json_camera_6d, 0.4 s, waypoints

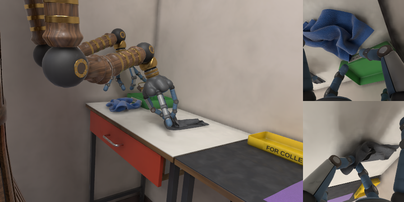R 70 64 993, 35 92 17, 94 -34 -8, 4, tips 0 -8 178, 135 0 166, 0 16 180, -133 0 168. L -136 -78 1313, 16 97 15, -72 1 70, 47, tips 0 33 179, 146 0 158, 0 -33 179, -145 0 159. Base. Camera 1096, 8 -98 -19
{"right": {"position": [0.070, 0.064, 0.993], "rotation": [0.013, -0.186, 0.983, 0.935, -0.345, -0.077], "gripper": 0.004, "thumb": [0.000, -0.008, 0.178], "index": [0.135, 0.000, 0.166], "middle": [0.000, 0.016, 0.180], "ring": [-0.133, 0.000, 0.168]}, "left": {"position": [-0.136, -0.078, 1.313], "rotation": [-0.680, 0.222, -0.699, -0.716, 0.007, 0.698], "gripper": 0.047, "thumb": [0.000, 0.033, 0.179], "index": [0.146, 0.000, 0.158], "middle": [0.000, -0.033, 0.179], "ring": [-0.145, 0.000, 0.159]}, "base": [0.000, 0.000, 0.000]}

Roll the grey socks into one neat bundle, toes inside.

{"right": {"position": [0.097, 0.050, 0.998], "rotation": [-0.200, -0.196, 0.960, 0.976, -0.121, 0.179], "gripper": 0.000, "thumb": [0.000, 0.014, 0.163], "index": [0.122, 0.000, 0.174], "middle": [0.000, -0.020, 0.154], "ring": [-0.127, 0.000, 0.172]}, "left": {"position": [-0.136, -0.078, 1.313], "rotation": [-0.680, 0.223, -0.699, -0.716, 0.007, 0.698], "gripper": 0.046, "thumb": [0.000, 0.033, 0.179], "index": [0.146, 0.000, 0.157], "middle": [0.000, -0.033, 0.179], "ring": [-0.146, 0.000, 0.158]}, "base": [0.000, 0.000, 0.000]}
